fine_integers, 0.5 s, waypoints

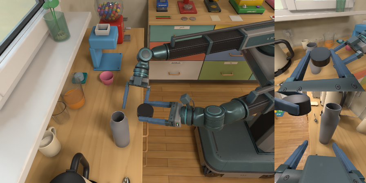R 790 226 920, 18 79 -58, 97 -22 0, 80. L 743 304 1009, 94 -26 -21, -26 -97 2, 61. Camera 745 703 1573, 4 -66 -75, -100 -3 -2
78967,22632,92034,-18637,-14858,-9581,8000,74297,30401,100941,22958,-2780,18479,6092

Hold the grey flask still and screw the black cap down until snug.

82671,25755,92834,-18409,-14531,-9916,8000,72148,35143,102341,22509,-2750,19254,5132
